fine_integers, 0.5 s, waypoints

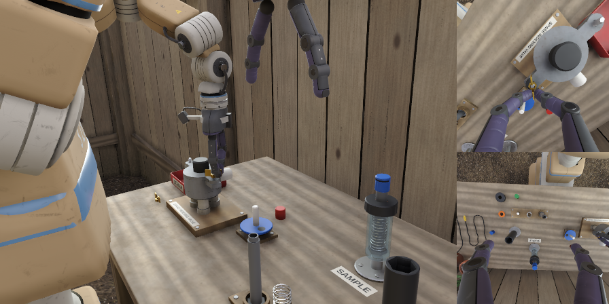R 343 -178 1216, 0 0 -100, 0 100 0, 126, tips 0 -74 146, 0 74 147. L 413 165 963, 0 0 -100, 69 72 -1, 0, tips 0 10 146, 0 -7 147. Base. Camera 37 -594 1296, 44 83 -33, 87 -49 -6
34345,-17759,121558,10,-31393,30,12610,0,-7441,14611,0,7365,14673,41282,16458,96254,-11652,-29146,88,21,0,965,14643,0,-716,14745,0,0,0

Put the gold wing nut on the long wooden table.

34342,-17735,121560,10,-31392,24,12610,0,-7436,14613,0,7361,14675,41311,16455,96735,-11651,-29143,89,0,0,-166,14095,0,1200,13764,3,-2,-2
